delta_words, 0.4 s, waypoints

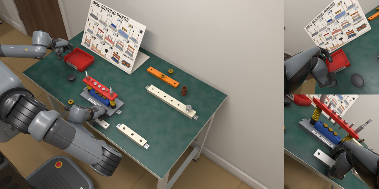R -231 1206 778, 0 100 1, 62 -1 79, 42, tips 17 18 123, 26 76 125, 6 76 125, -13 41 67. L -424 1078 1115, 0 100 0, -48 0 -88, 19, tips 17 -22 108, 26 -70 109, 6 -44 75, -13 -40 67. Base. Camera 1222, 0 79 62, 100 0 0

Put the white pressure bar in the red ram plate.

R down 2 near 1 tipaway 0 close 15t500506500i499489500m500491500r500500500 L right 0 tipaway 0t500500500i500500500m500500500r500500499 B500500500
